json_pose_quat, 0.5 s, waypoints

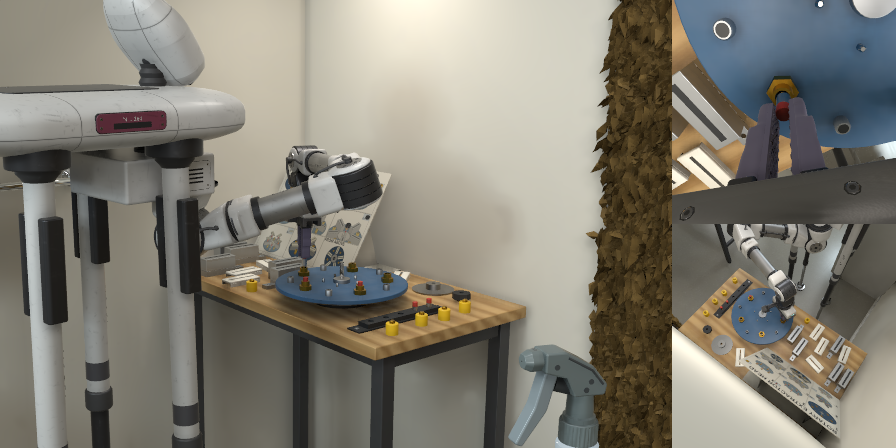R 625 58 102, 0 0 -100, -40 -91 0, 10. Base. Camera -824 -1472 595, 70 69 -20, 70 -71 1
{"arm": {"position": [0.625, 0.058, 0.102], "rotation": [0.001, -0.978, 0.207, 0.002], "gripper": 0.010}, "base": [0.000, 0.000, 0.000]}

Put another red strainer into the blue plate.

{"arm": {"position": [0.624, 0.058, 0.091], "rotation": [-0.002, -0.978, 0.207, -0.001], "gripper": 0.000}, "base": [-0.001, 0.000, 0.000]}
